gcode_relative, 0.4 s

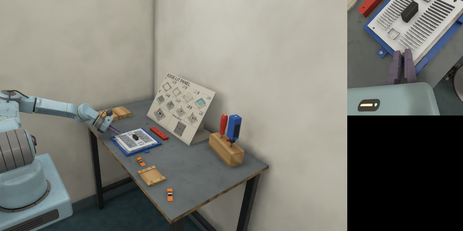R 518 271 838, 66 -55 -52, -64 -77 -1, 8. Base. Camera 71 -796 1481, 55 72 -43, 81 -59 4

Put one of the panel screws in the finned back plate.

G91 G1 X-0.3 Y0.0 Z-6.2 A0.0 B0.0 C0.0 S0.3
